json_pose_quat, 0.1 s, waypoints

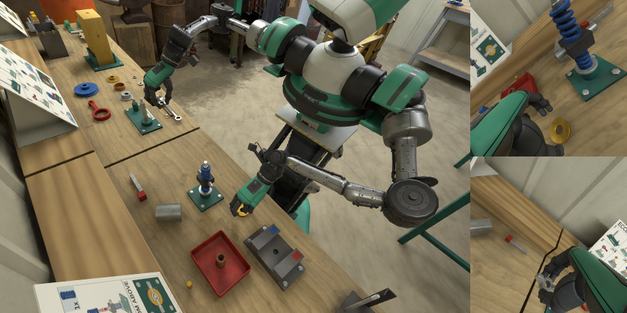R 451 -366 252, -1 0 -100, 100 -9 -1, 16, tips 15 29 124, 24 59 126, 6 61 125, -10 43 56, -22 42 51. L 416 39 43, -1 0 -100, -100 8 1, 59, tips 15 -10 125, 24 -84 125, 6 -83 126, -10 -40 66, -22 -39 59. Camera 780 274 755, -52 -43 -74, -72 69 10
{"right": {"position": [0.451, -0.366, 0.252], "rotation": [0.004, -0.738, -0.674, 0.005], "gripper": 0.016, "thumb": [0.015, 0.029, 0.124], "index": [0.024, 0.059, 0.126], "middle": [0.006, 0.061, 0.125], "ring": [-0.010, 0.043, 0.056], "little": [-0.022, 0.042, 0.051]}, "left": {"position": [0.416, 0.039, 0.043], "rotation": [0.003, 0.678, -0.735, -0.001], "gripper": 0.059, "thumb": [0.015, -0.010, 0.125], "index": [0.024, -0.084, 0.125], "middle": [0.006, -0.083, 0.126], "ring": [-0.010, -0.040, 0.066], "little": [-0.022, -0.039, 0.059]}}

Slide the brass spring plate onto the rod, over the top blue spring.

{"right": {"position": [0.451, -0.365, 0.252], "rotation": [-0.002, -0.741, -0.672, 0.002], "gripper": 0.001, "thumb": [0.017, 0.049, 0.118], "index": [0.021, 0.048, 0.122], "middle": [0.005, 0.052, 0.121], "ring": [-0.010, 0.044, 0.055]}, "left": {"position": [0.417, 0.038, 0.012], "rotation": [0.003, 0.676, -0.737, -0.002], "gripper": 0.046, "thumb": [0.015, -0.015, 0.125], "index": [0.024, -0.076, 0.125], "middle": [0.006, -0.075, 0.126], "little": [-0.021, -0.039, 0.058]}}
